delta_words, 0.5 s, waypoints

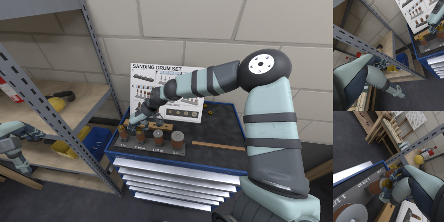R -120 448 349, 0 100 0, -100 0 -5, 11, tips 14 23 90, 14 55 91, 6 37 53, -8 35 47. L -318 275 155, 0 100 1, 39 1 -92, 81, tips 13 10 103, 18 -89 104, 3 -89 105, -11 -90 102. Base. Camera 547, 0 68 73, 100 0 0

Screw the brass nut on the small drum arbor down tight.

R right 1 up 1 near 1 cw 57 close 11t504522488i505479487m500500500r500501500 L near 1 tipaway 0 B500500500
